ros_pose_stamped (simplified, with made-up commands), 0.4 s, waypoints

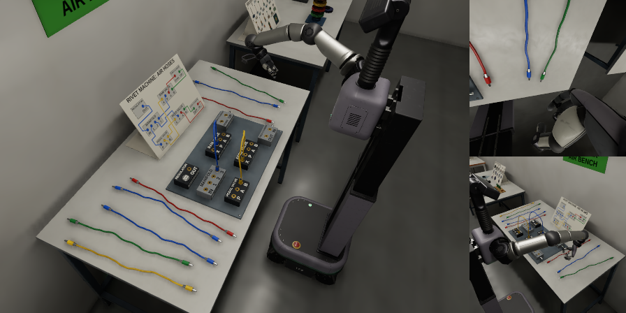R 446 -244 178, -80 52 -31, -14 -66 -74, 16, tips 14 20 91, 14 59 92, 6 37 62, -8 34 56. Base. Camera 117 1070 1118, 24 -61 -76, -91 -41 4
pose: {position: {x: 0.4459, y: -0.2438, z: 0.1780}, orientation: {x: -0.799, y: -0.125, z: 0.438, w: 0.392}}
gripper: {position: 0.0158}
thumb: {thumb_x: 0.0142, thumb_y: 0.0196, thumb_z: 0.0906}
index: {index_x: 0.0144, index_y: 0.0594, index_z: 0.0918}
middle: {middle_x: 0.0055, middle_y: 0.0366, middle_z: 0.0619}
ring: {ring_x: -0.0082, ring_y: 0.0339, ring_z: 0.0555}
base: {forward: 0.0000, left: 0.0000, turn_left: 0.000}

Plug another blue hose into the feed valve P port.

pose: {position: {x: 0.4374, y: -0.2454, z: 0.1265}, orientation: {x: -0.888, y: -0.022, z: 0.430, w: 0.159}}
gripper: {position: 0.0159}
thumb: {thumb_x: 0.0141, thumb_y: 0.0196, thumb_z: 0.0905}
index: {index_x: 0.0144, index_y: 0.0589, index_z: 0.0918}
middle: {middle_x: 0.0055, middle_y: 0.0367, middle_z: 0.0613}
ring: {ring_x: -0.0082, ring_y: 0.0339, ring_z: 0.0553}
base: {forward: 0.0001, left: 0.0001, turn_left: 0.000}
